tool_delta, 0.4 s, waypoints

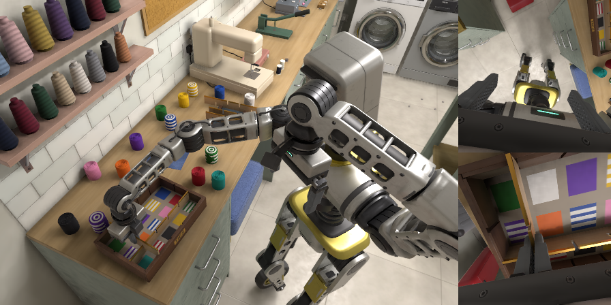R -292 924 524, 1 100 0, 49 0 87, 3. L 134 511 411, 0 100 0, -48 0 88, 110. Base. Camera 993, 1 71 70, 100 -1 0

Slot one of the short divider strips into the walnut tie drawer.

R500500511500501500497 L500500500 B500500500
